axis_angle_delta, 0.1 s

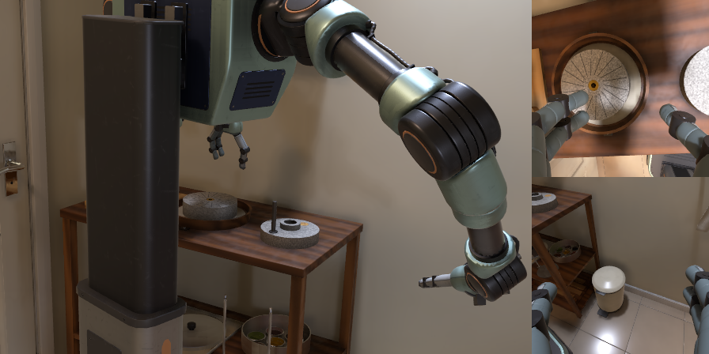R 356 -412 988, 72 52 -47, 61 -79 7, 126, tips 0 -75 146, 12 74 147, -12 74 147. L 497 377 1060, 25 18 -95, 7 -98 -17, 73, tips 0 49 146, 12 -40 147, -12 -40 147. Base. Camera -772 -912 1490, 72 65 -26, 68 -73 5

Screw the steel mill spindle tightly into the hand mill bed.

right position: 0.0 0.0 0.0
left position: -2.1 4.7 -0.8; rotation: 0.26 0.02 0.96 10.4; gripper: 5.4; thumb: 0.0 -0.9 0.0; index: 0.0 1.2 0.0; middle: 0.0 1.2 0.0
base: 0.0 0.0 0.0
